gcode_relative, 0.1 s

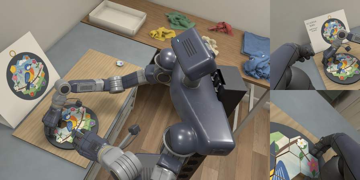R 596 -31 43, 2 -1 -100, 36 93 0, 49, tips 15 15 124, 24 79 125, 7 79 125, -10 43 57, -22 41 52. L 377 217 384, -2 -50 -87, -89 41 -21, 96, tips 15 12 123, 21 -106 124, 4 -106 125, -13 -107 122, -28 -104 102. Base. Camera 345 646 1122, -11 -67 -73, -99 2 13

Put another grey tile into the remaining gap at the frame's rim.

T1 G91 G1 X-2.0 Y-3.8 Z6.7 A0.0 B0.0 C-1.2 S65.9
T1 M100 (thumb) 0.0 -6.4 0.0
T1 M100 (index) 0.0 6.3 0.0
T1 M100 (middle) 0.0 6.7 0.0
T1 M100 (ring) 0.0 -1.1 1.5
T1 M100 (little) 0.4 -1.0 1.5
